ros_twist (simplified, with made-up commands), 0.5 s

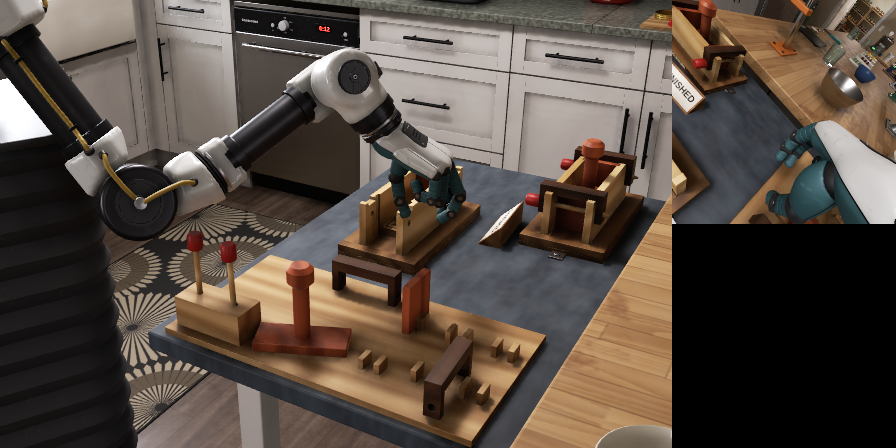R 520 -400 146, 5 6 -100, 77 -64 1, 36, tips 15 21 125, 24 72 126, 6 73 126, -10 40 66, -22 39 59. Base. Camera -92 -1276 638, 43 79 -43, 88 -48 -1

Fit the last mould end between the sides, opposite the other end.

twist: {linear: {x: -0.092, y: -0.110, z: -0.054}, angular: {x: 0.21, y: -0.23, z: -0.61}}
gripper: {position: 0.036}
thumb: {thumb_x: 0.000, thumb_y: 0.000, thumb_z: 0.000}
index: {index_x: 0.000, index_y: 0.000, index_z: 0.000}
middle: {middle_x: 0.000, middle_y: 0.000, middle_z: 0.000}
ring: {ring_x: 0.000, ring_y: 0.000, ring_z: 0.000}
little: {little_x: 0.000, little_y: 0.000, little_z: 0.000}
cmd_vel: {linear: {x: 0.000, y: 0.000}, angular: {z: 0.000}}
